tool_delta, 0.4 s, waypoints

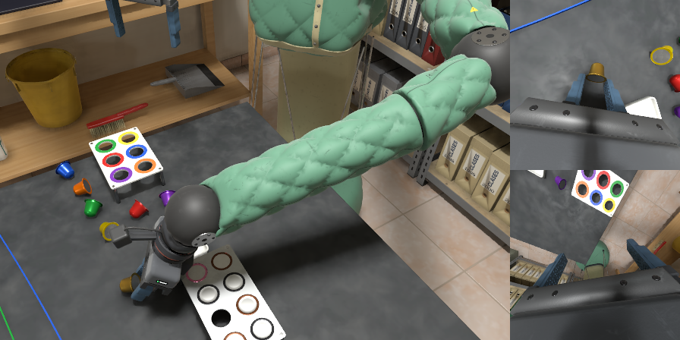R -208 421 798, 0 100 0, -94 0 34, 110. L -196 680 417, -52 85 -1, -1 0 100, 36. Camera 707, 0 70 71, 100 0 0

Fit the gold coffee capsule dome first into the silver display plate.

R500500500500500500500 L518488431500455510497
